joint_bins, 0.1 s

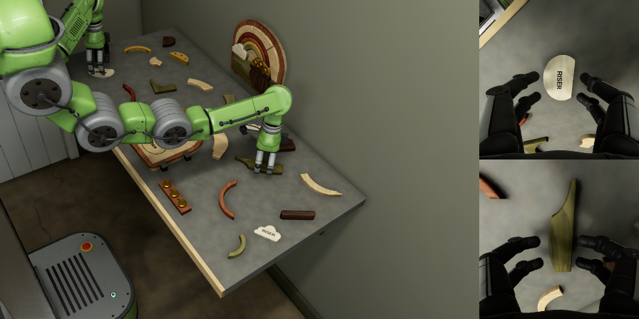R joints 11 34 26 36 140 118 84, 637 -301 27, 0 0 -100, 70 71 0, 49, tips 18 -32 131, 18 32 131, -18 32 131, -18 -32 131. L joints 32 -11 47 79 117 152 -40, 412 400 38, 0 -1 -100, 58 82 0, 60, tips 18 39 147, 18 -38 147, -18 -38 147, -18 38 147. Torso joints 751. Base. Camera -46 -928 984, 47 51 -72, 80 -59 10

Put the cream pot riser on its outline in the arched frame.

128 128 128 128 128 128 128 98 128 128 128 128 128 128 128 128 128 128 128 128 128 129 125 129 130 126 130 123 128 128 128 128 128 128 128 128 128 128 128 128 128 128 128 128
